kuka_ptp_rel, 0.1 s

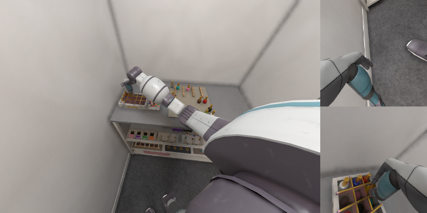R joints 47 22 -27 82 24 -72 17, 835 -190 935, 2 0 -100, 99 10 2, 4, tips 21 42 153, 24 77 155, 9 56 79. L joints -10 11 -4 49 1 -23 -5, 78 366 272, -48 25 -84, -85 9 51, 119, tips 22 14 152, 30 -130 154, 6 -130 154. Torso joints 563. Base. Head -32 49. Camera 103 -41 1540, 56 -35 -75, -52 -85 0

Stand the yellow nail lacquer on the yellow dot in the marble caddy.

R: PTP_REL {A1 0.23, A2 0.06, A3 0.08, A4 0.33, A5 0.11, A6 -0.52, A7 0.04}
R: GRIP(12.2)
R: SET_thumb({thumb_x 0.0, thumb_y -4.8, thumb_z 0.0})
R: SET_index({index_x -1.0, index_y 4.8, index_z 0.0})
R: SET_middle({middle_x 0.0, middle_y 0.4, middle_z 2.5})
